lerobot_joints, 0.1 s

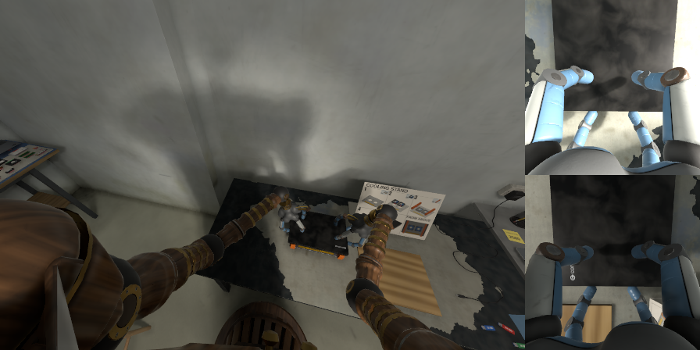R joints 6 21 19 70 14 -99 22, 651 -334 76, -1 38 -92, 71 -65 -27, 98, tips 0 -59 179, 60 0 179, 1 58 178, -59 -3 178. L joints 14 25 -51 72 38 -76 76, 651 -58 77, 0 -38 -93, -70 -67 27, 98, tips 0 60 179, 60 0 179, 2 -58 179, -59 2 178. Torso joints 508. Base. Camera 112 17 1052, 66 16 -73, 23 -97 0
{"right_j1.pos": 6.3, "right_j2.pos": 20.7, "right_j3.pos": 19.2, "right_j4.pos": 70.2, "right_j5.pos": 13.8, "right_j6.pos": -99.1, "right_j7.pos": 21.8, "right_grip.pos": 50, "right_thumb_x.pos": 0.0, "right_thumb_y.pos": -59.5, "right_thumb_z.pos": 179.0, "right_index_x.pos": 59.7, "right_index_y.pos": -0.3, "right_index_z.pos": 179.2, "right_middle_x.pos": 1.0, "right_middle_y.pos": 58.2, "right_middle_z.pos": 178.1, "right_ring_x.pos": -58.9, "right_ring_y.pos": -2.7, "right_ring_z.pos": 177.8, "left_j1.pos": 14.4, "left_j2.pos": 25.2, "left_j3.pos": -51.1, "left_j4.pos": 71.6, "left_j5.pos": 38.1, "left_j6.pos": -76.0, "left_j7.pos": 76.4, "left_grip.pos": 50, "left_thumb_x.pos": 0.0, "left_thumb_y.pos": 59.8, "left_thumb_z.pos": 179.0, "left_index_x.pos": 59.6, "left_index_y.pos": 0.0, "left_index_z.pos": 179.1, "left_middle_x.pos": 1.6, "left_middle_y.pos": -58.0, "left_middle_z.pos": 178.6, "left_ring_x.pos": -59.3, "left_ring_y.pos": 1.7, "left_ring_z.pos": 178.1, "t1.pos": 508.2, "forward.pos": 0.0, "left.pos": 0.0, "turn_left.pos": 0.0}

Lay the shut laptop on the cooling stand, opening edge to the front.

{"right_j1.pos": 5.8, "right_j2.pos": 20.6, "right_j3.pos": 19.6, "right_j4.pos": 68.9, "right_j5.pos": 16.2, "right_j6.pos": -99.0, "right_j7.pos": 21.5, "right_grip.pos": 42, "right_thumb_x.pos": 0.0, "right_thumb_y.pos": -58.7, "right_thumb_z.pos": 178.9, "right_index_x.pos": 59.8, "right_index_y.pos": -0.3, "right_index_z.pos": 179.1, "right_middle_x.pos": 16.7, "right_middle_y.pos": 36.3, "right_middle_z.pos": 171.7, "right_ring_x.pos": -36.9, "right_ring_y.pos": -18.7, "right_ring_z.pos": 172.8, "left_j1.pos": 13.7, "left_j2.pos": 24.7, "left_j3.pos": -50.7, "left_j4.pos": 71.1, "left_j5.pos": 40.1, "left_j6.pos": -73.7, "left_j7.pos": 75.7, "left_grip.pos": 43, "left_thumb_x.pos": 0.0, "left_thumb_y.pos": 59.8, "left_thumb_z.pos": 179.0, "left_index_x.pos": 59.8, "left_index_y.pos": 0.0, "left_index_z.pos": 179.1, "left_middle_x.pos": 16.0, "left_middle_y.pos": -39.2, "left_middle_z.pos": 173.6, "left_ring_x.pos": -32.9, "left_ring_y.pos": 21.2, "left_ring_z.pos": 169.9, "t1.pos": 507.6, "forward.pos": 0.0, "left.pos": 0.0, "turn_left.pos": 0.0}
